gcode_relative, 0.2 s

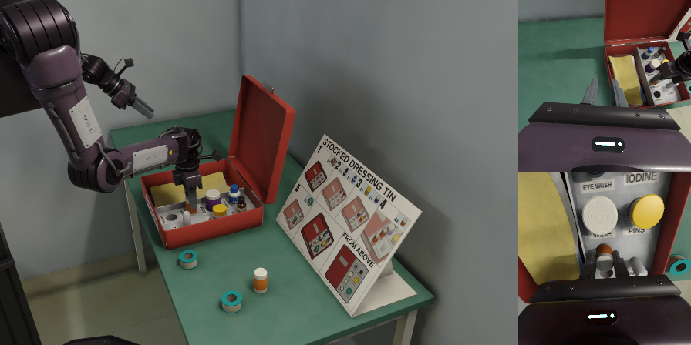R 437 -43 68, 0 0 -100, -27 -96 0, 29. L 464 220 263, 62 -34 -71, -48 -87 0, 24. Base. Camera -151 -1089 868, 54 67 -51, 78 -63 0

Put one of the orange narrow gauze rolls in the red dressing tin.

T1 G91 G1 X0.1 Y0.0 Z-3.0 A0.0 B0.0 C0.0 S0.0
